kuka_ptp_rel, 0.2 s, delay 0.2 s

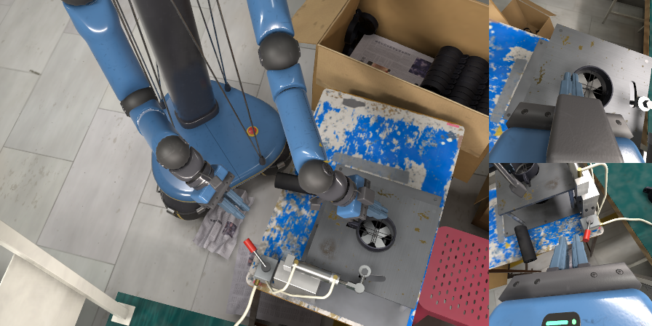R joints 0 13 112 20 -84 157, 615 -136 924, 62 35 -71, 49 -87 0, 12. L joints -17 54 36 -43 -74 71, 784 149 894, 45 54 -71, 74 -67 -4, 2. Torso joints 610. Camera 1080 -265 2092, -43 15 -89, 49 86 -9

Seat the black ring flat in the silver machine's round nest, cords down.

L: PTP_REL {A1 -0.02, A2 0.43, A3 -1.66, A4 -0.27, A5 0.88, A6 0.89}
L: GRIP(0.0)
